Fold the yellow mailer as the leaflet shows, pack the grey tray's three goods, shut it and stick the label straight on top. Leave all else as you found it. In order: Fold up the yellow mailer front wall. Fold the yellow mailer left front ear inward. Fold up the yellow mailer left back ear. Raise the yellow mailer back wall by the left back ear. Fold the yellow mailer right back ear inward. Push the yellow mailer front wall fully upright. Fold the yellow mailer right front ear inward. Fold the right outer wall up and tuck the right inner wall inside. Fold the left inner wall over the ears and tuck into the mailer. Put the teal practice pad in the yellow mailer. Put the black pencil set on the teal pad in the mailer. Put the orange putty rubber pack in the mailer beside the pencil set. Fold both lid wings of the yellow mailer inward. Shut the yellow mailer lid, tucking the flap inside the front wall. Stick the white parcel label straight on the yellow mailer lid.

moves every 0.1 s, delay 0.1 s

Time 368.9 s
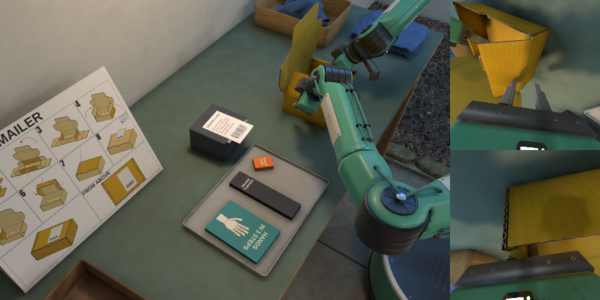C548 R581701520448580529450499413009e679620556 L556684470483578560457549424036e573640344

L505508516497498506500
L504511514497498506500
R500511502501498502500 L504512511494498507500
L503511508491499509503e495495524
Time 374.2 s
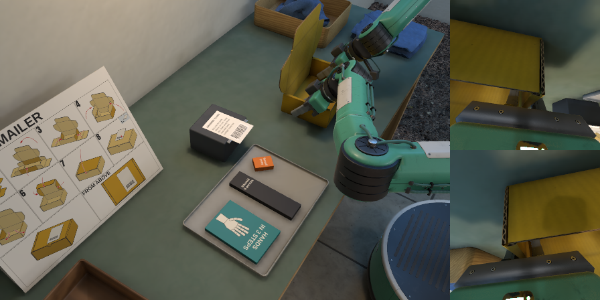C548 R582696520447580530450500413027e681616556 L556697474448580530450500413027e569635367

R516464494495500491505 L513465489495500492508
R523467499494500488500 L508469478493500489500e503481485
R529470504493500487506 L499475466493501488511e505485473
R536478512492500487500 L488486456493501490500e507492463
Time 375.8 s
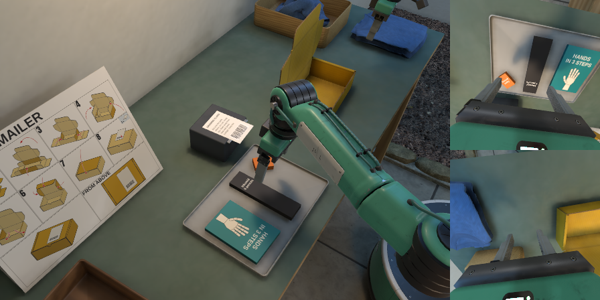C548 R619671535488599506451500413050e711606568 L530682403491599507442500418099e584631321

L478506454495501495500
L481512460497501497500
L484518466498501498500
L485522472
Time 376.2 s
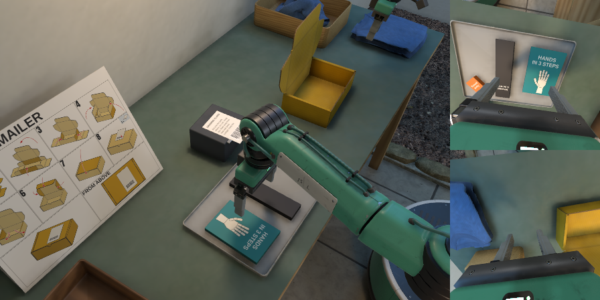C548 R619671535488599506450500413050e711606568 L520685383499600501441501419108e587633317

L487522477
L493514486
L499504495
hold
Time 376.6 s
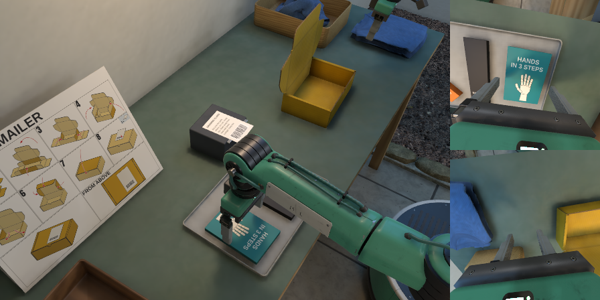C548 R619671535488599506450500413050e711606568 L514694373501600500440500420108e587636316

hold
hold
hold
R502499500
L502498501
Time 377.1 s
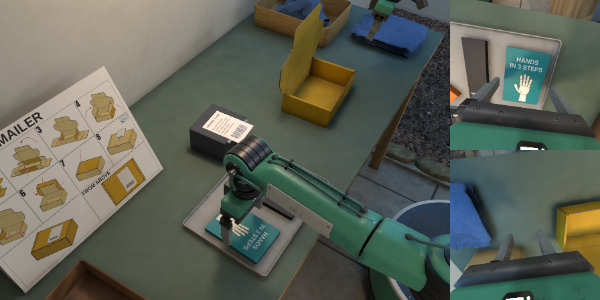C548 R619671535488599506450500413050e711606568 L514694373500600500440500420108e588636316

R502499500
hold
hold
L502509501e498499503
L502520502e498501503
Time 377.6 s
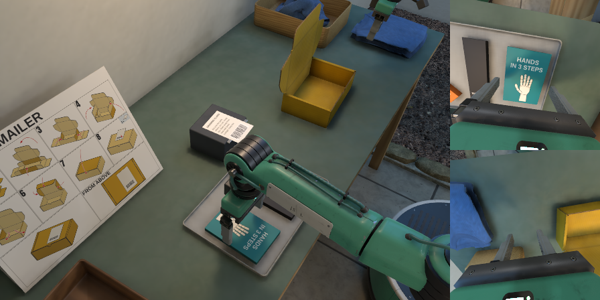C548 R619671534488599506450500413050e711606568 L514694373500600500440500420108e588636316

L502522502
L501518501
L501509500
L501502500
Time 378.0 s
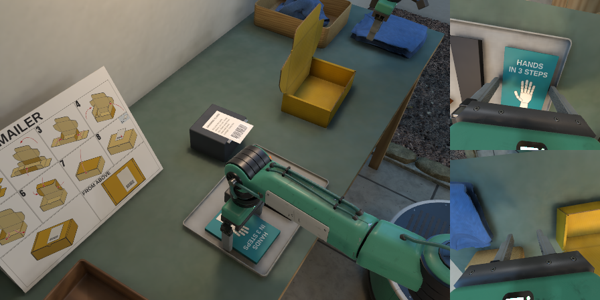C548 R619671535488599506450500413050e711606568 L515703374500600500440500420108e587637316

hold
hold
L501498500500500500497
hold
L501498500500500500497
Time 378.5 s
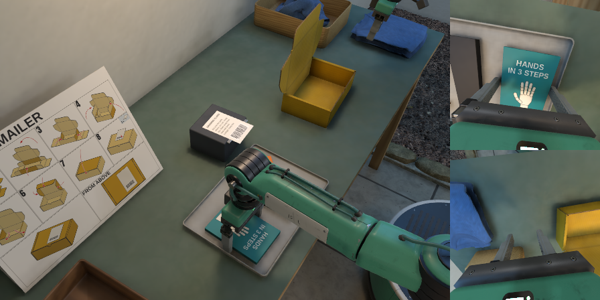C548 R619671534488599506450500413050e711606568 L515703374500600500440500420105e587637316

hold
L502499500500500500497
hold
L501499500500500501497
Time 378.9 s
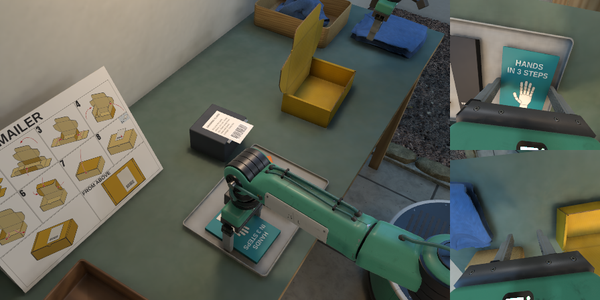C548 R619671534488599506450500413050e711606568 L515703374500600500440500420100e587637316

hold
hold
L501499500500500500500
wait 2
L501489501
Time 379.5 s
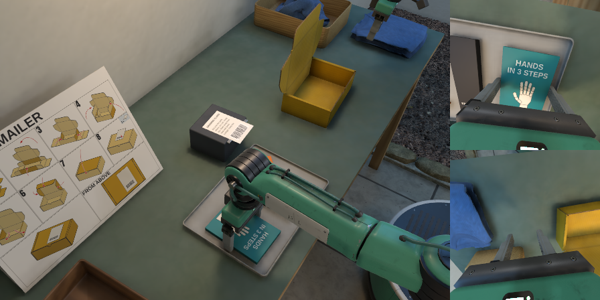C548 R619671534488599506450500413050e711606568 L515703373500600500440500420100e587637316

L501477501
L502465501
L504459503500502500500
L509459512500508500500
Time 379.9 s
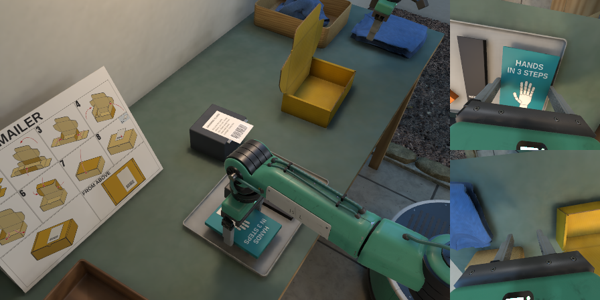C548 R619671534488599506450500413050e711606568 L515695374500600500440500420100e588636316

L516465525500515500500e495489508
L523477538499523500500e492491512
L528489547499528500500e489494517
L531498551500530500500e488496519
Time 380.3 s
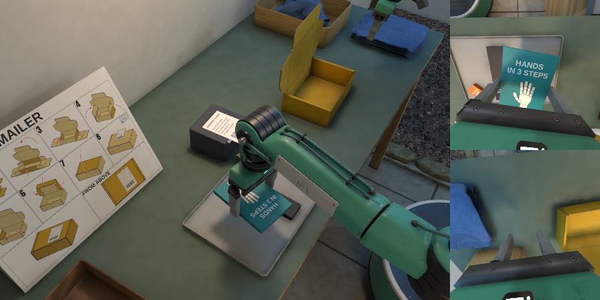C548 R619671534488599506450500413050e711605568 L521681384500600500425500434100e586632318

L531500551500531500500e488496520
L532500551500532500500e486497524
L532500551500531500500e486497526
L531499551500531500500e485495531
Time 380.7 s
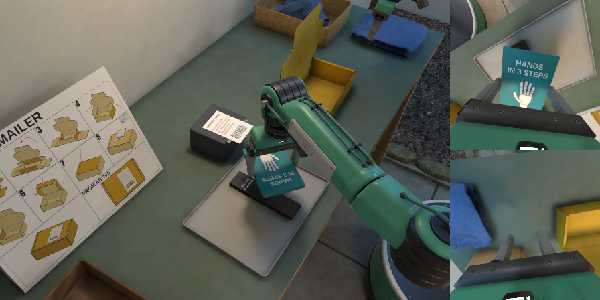C548 R619671534488599506450500413050e711606568 L533682405500600500403500475100e581631326

L531499551500530500500e485494534
L531499550501528500500
L531499551501525500500
L530499549500519500500
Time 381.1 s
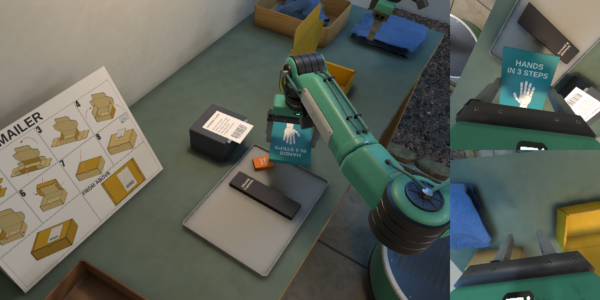C548 R619671535488599506450500413050e711606568 L546682428500600500402500520100e575628339

L529500549500514500500e489495542
L528499548500509500500
L527498547500506500500
L528499547500504499500
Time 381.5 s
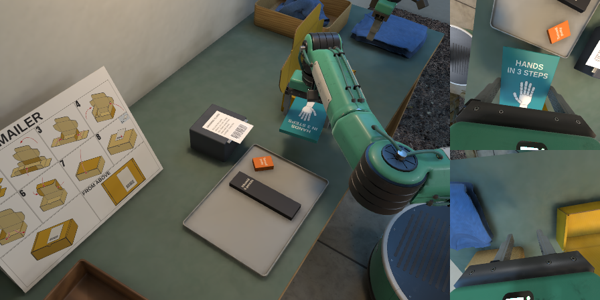C548 R619671535488599506450500413050e711606568 L560682451500600499409500542100e570627362

L528499547501504500500e497497547
L527499547501504500500e499497547
L526498546501504500500e502497549
L521500544500503500500e504499547
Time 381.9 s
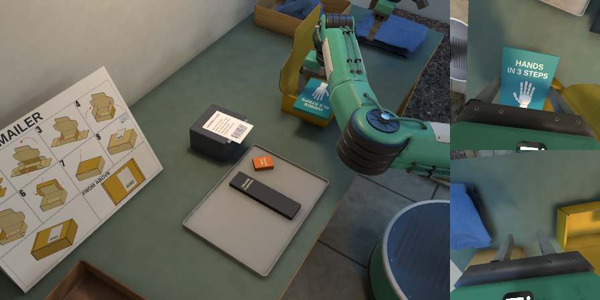C548 R619671535488599506450500413050e711605568 L570682470500600500412500547100e569626377

L516503541500502500500e505503543
L509504538e506505540
L504506533501501500500e507504535
L501503519e505502522
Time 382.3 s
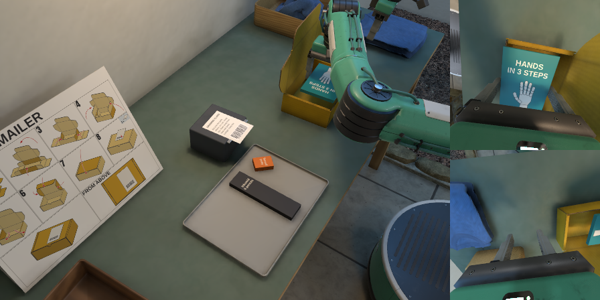C548 R619671535488599506450499413050e711606568 L577684488500600499414500550100e571626396

L500499506e502501508
L500498499e500502502
Le500501502
hold
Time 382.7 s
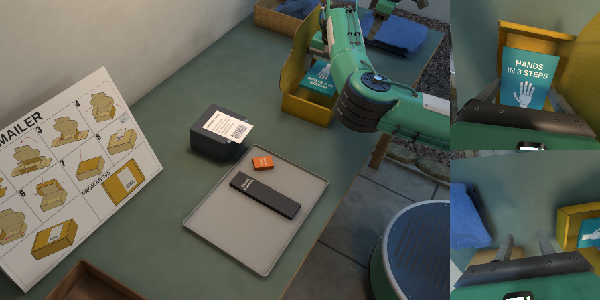C548 R619671535488599506451499413050e711606568 L577685493500600500414500551100e572626401

hold
L500498498
L500498497
hold
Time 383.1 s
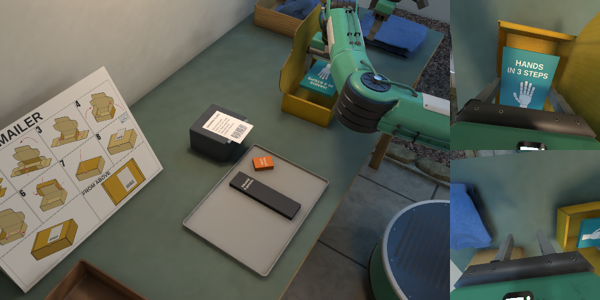C548 R619671535488599506450499413050e711606568 L577685493500600500414500551100e572626400

hold
hold
L498505500
L495512500
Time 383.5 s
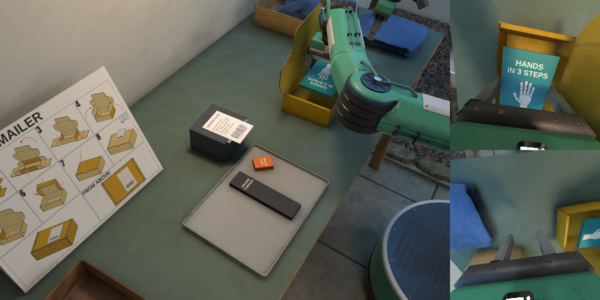C548 R619671535488599506450499413050e711606568 L576685493500600500414500551100e572626400

L496520500
L498525500
L500528500
L501526499
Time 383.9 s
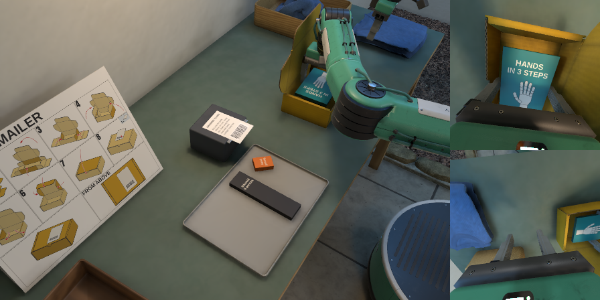C548 R619671535488599506450499413050e711606568 L575696493500600500414500551100e572632401

L501521499
L501514499
L500507499
hold
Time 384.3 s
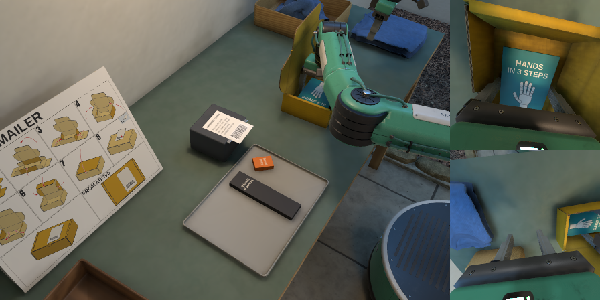C548 R619671535488599506450499413050e711606568 L575703493500600500414500551100e572636401

hold
hold
L501498499500500500507
hold
hold
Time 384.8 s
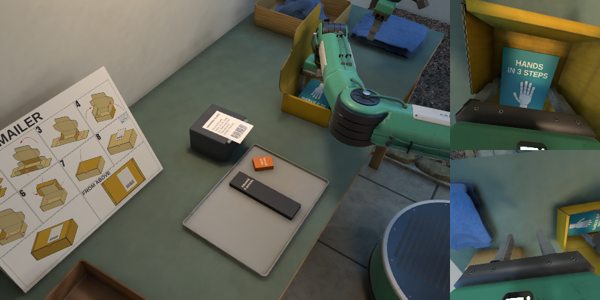C548 R619671535488599506450499413050e711606568 L575703493500600500414500551107e572636401

hold
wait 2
L501491499
L501481499e501488502
L500472499
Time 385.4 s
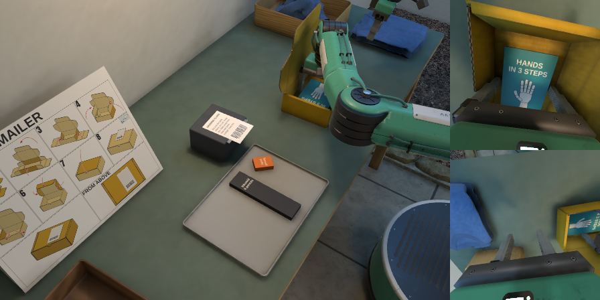C548 R619671535488599506450499413050e711606568 L575701493500600500414500551107e572636401

L501466498
L503463494
L505464487
L500476471500499500500
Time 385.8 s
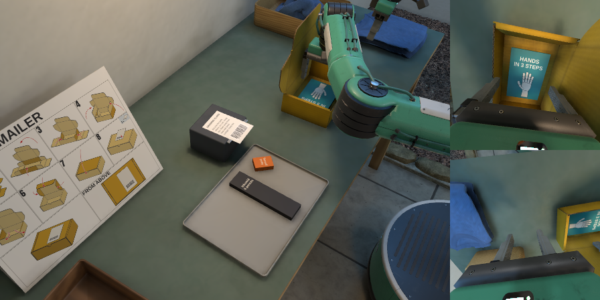C548 R619671535488599506450499413050e711606568 L576685491500600500414500551107e572627398

L492489455500498500487e493495458
L482497447500496500500e494497451
L476499446500494500484e496501450
L472500447500493500500e499503449
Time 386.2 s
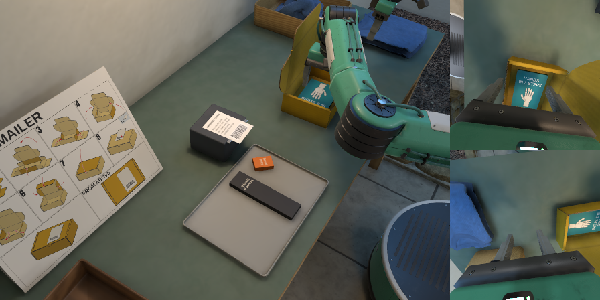C548 R619671535488599506451499413050e711606568 L569682470500600500411500546083e569625377

L472499448500493500489
L472499447499492500500
L472498447499491500493
L472499448500486500500e508504457
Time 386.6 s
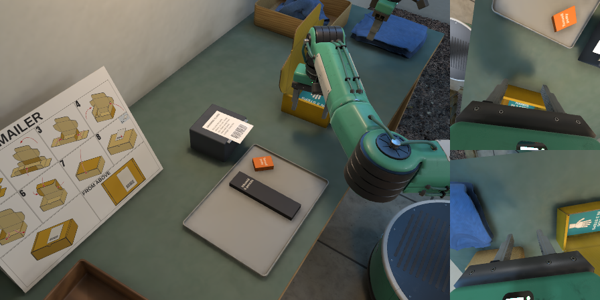C548 R619671535488599506450499413050e711606568 L558682450500600500407500536065e570627361

L472500450500480500500e510501460
L474499454499474500500
L478499460499471500497
L481498466500470500500
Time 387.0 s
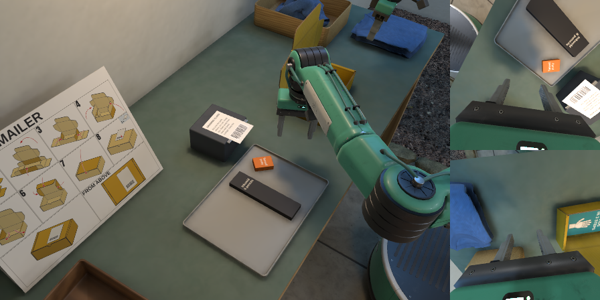C548 R619671534488599506450500413050e711606568 L547682430500600500400500505062e574628343

L483499469500469500500
L484499472500469500500
L485499473500470500500e506499487
L485499473500470500500
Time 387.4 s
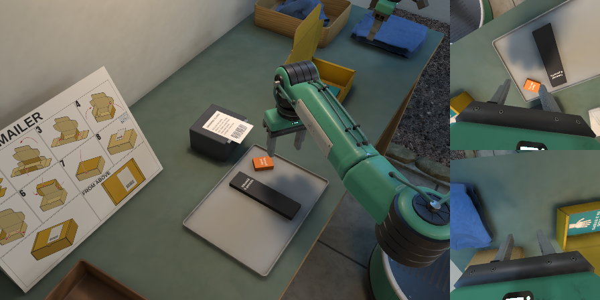C548 R619671535488599506450499413050e711606568 L539682416500600500408500460062e578630333

L484500472500470500500
L484507471500471500500
L484513471500474500500
L486522476500483501500
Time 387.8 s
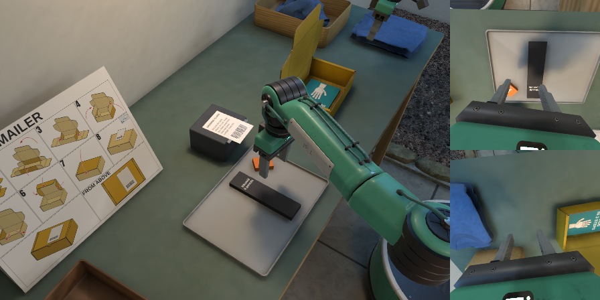C548 R619671535488599506450499413050e711606568 L532684404500600501434501425062e581631326

L490528482499493501500
L496520491
L499506497500500500500
hold
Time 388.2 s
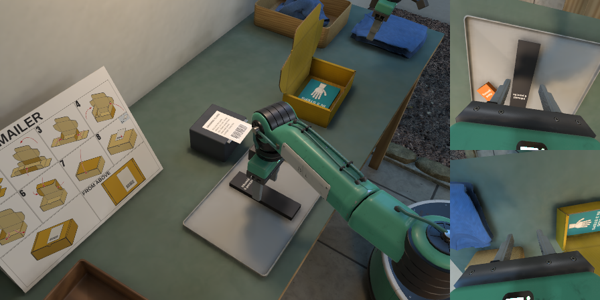C548 R619671534488599506450500413050e711606568 L528694398500600500443500418062e583634323

hold
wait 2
L502498501
L502498502
hold
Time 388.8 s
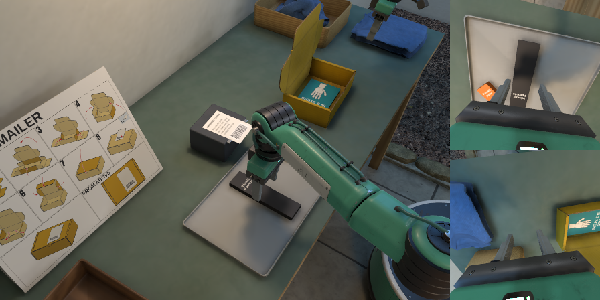C548 R619671534488599506450500413050e711606568 L528693398500600500443500418062e583634323

hold
hold
L503510501
L504520502e498503503
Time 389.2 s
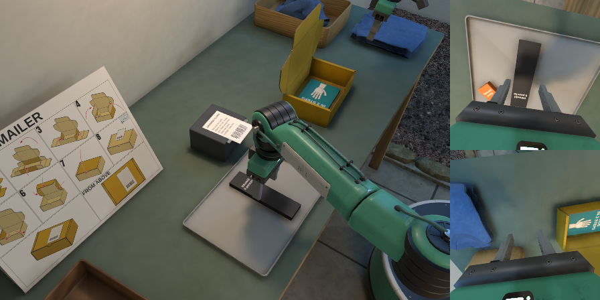C548 R619671534488599506450500413050e711606568 L528695398500600500443500418062e583635323

L504523502e498504503
L502519501e498504503
L502511500e498504503
L501502500e499500502
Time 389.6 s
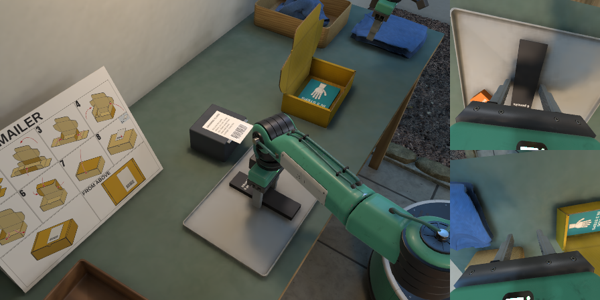C548 R619671535488599506450500413050e711606568 L529703398500600500443500418062e582636323

hold
hold
L501499500500501500497
hold
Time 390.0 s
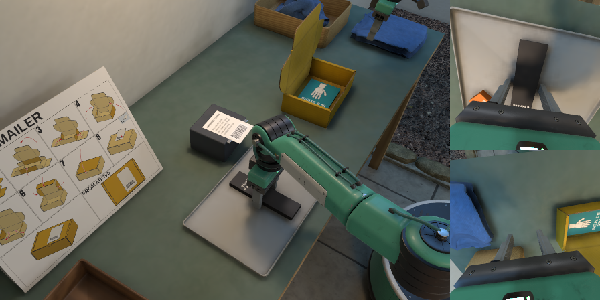C548 R619671535488599506450500413050e711606568 L529703399500600500442500418060e582636323

L501499500500500500497
hold
L502498500500500500497
hold
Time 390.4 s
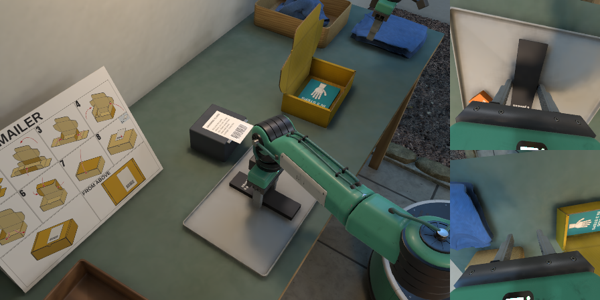C548 R619671535488599506450500413050e711606568 L529703399500600500442500418054e582636323

L501498500500500500497
hold
L501499501500500501497
hold
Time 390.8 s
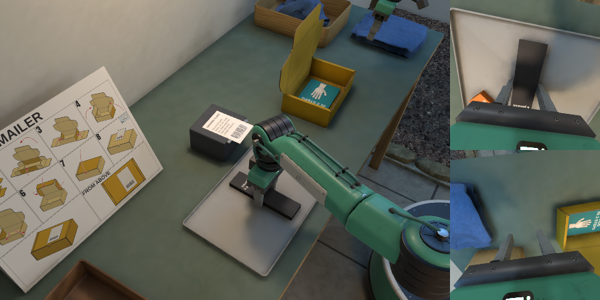C548 R619671535488599506450500413050e711606568 L529703399500600500442500418048e582636323

L501499500500500500497
hold
hold
hold
L501489500
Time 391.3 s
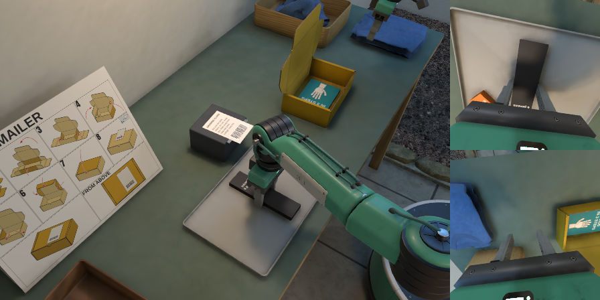C548 R619671535488599506450500413050e711606568 L529703399500600500442500418048e582636323

L501477500
L502465501
L504459503500503500500
L508461511500512500500
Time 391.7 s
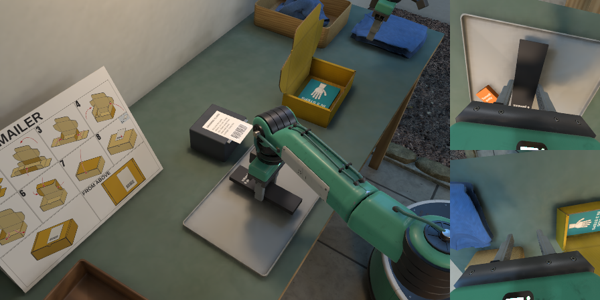C548 R619671534488599506450500413050e711606568 L529695399500600500442500418048e583634323

L513467521500521500500
L517479527499528500500e492489516
L518490530499531500500
L519496530500532500500
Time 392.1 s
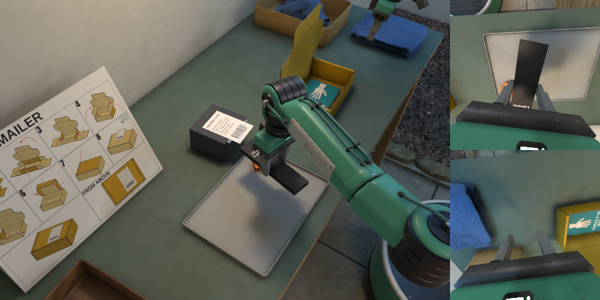C548 R619671535488599506450500413050e711606568 L534682406500600500422500437048e581630327

L519499530500532500500
L519500530500531500500
L519500531500531500500e491497521
L521500534500532500500e490497525
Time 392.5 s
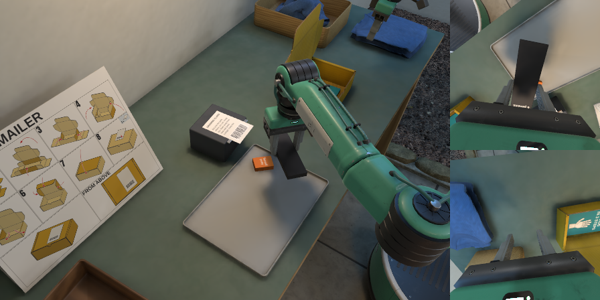C548 R619671534488599506450500413050e711606568 L541681419500600500402500480048e577629334

L523500538500531500500e489497530
L526500543500528500500e489497534
L528500547501524500500e489497539
L528499548501517500500e490497542
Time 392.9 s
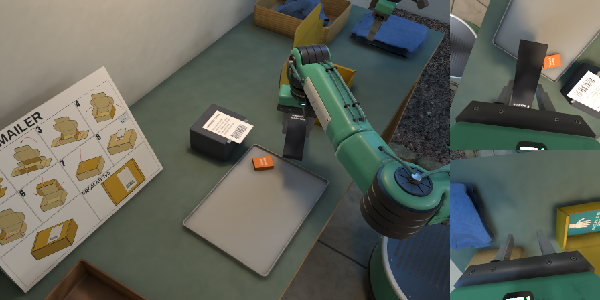C548 R619671535488599506450500413050e711606568 L550682436500600500403500525048e573628346

L528498548500510500500e492496543
L528499548500507500500e493498548
L528499548500505500500e496497546
L528499548501504500500
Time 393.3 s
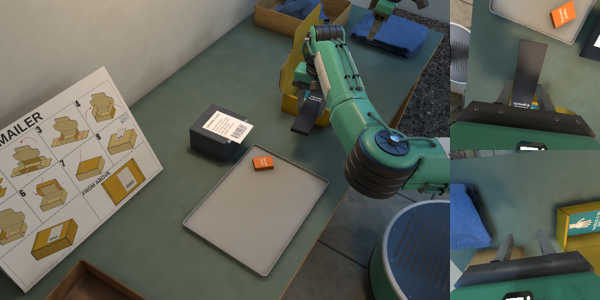C548 R619671535488599506450500413050e711606568 L562682457500600500410501544048e570626365

L527498547501504500500
L526499544501503500500
L524502540500503501500
L522505536e506499541
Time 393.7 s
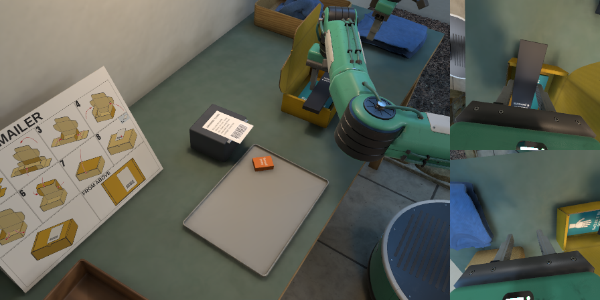C548 R619671535488599506450499413050e711606568 L575682479500600500413500549048e570626389

L519506531
L511503517
L504501504
hold
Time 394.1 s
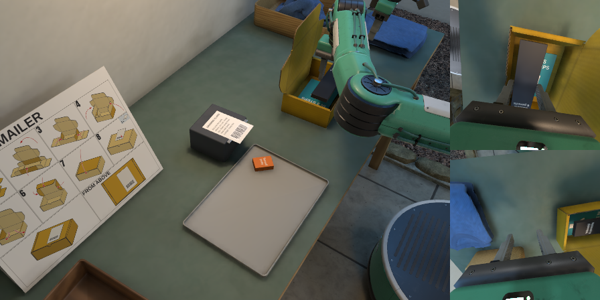C548 R619671535488599506450499413050e711606568 L581685490500600499414500550048e572626398

hold
hold
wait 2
L500499498
hold
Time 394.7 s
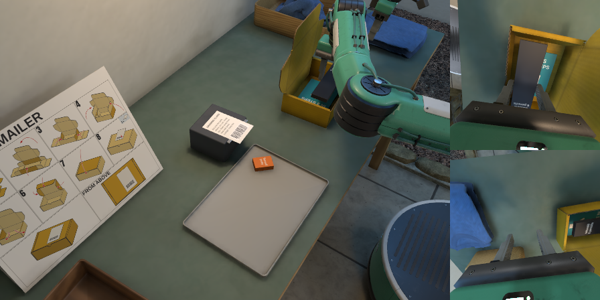C548 R619671535488599506450499413050e711606568 L581685490500600500414500550048e572626398

hold
hold
L499504501
L498510502
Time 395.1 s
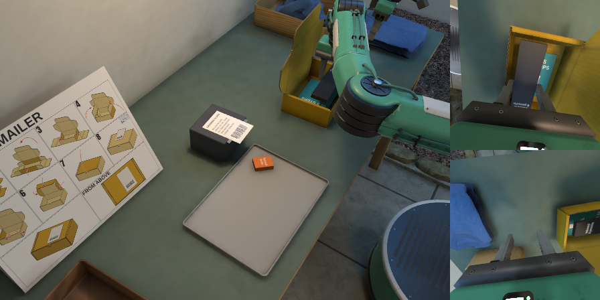C548 R619671535488599506450499413050e711606568 L581685490500600500414500550048e572626397

L499517501
L500521500
L501523499
L501521499
